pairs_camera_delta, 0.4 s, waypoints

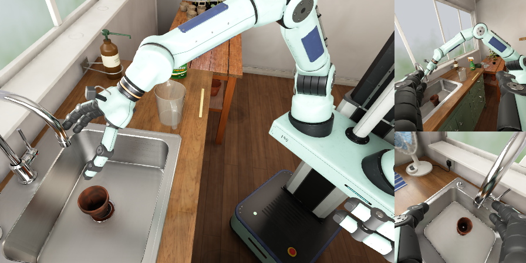R -284 36 590, -69 70 19, -52 -65 55, 139, tips 0 -82 176, 15 80 178, -15 80 178. L 292 95 376, -54 -59 59, 83 -25 50, 152, tips 0 92 177, 15 -91 178, -15 -91 178. Camera 1615, 8 -68 -73

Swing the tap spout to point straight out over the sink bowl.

R: position x=+72 y=-47 z=+19 rotation rx=+0.1 ry=+0.2 rz=-0.2 grip=-1 thumb thumb_x=+0 thumb_y=+1 thumb_z=+0 index index_x=+0 index_y=+0 index_z=+0 middle middle_x=+0 middle_y=+0 middle_z=+0 | L: position x=+0 y=+0 z=+0 rotation rx=+0.0 ry=-0.1 rz=+0.0
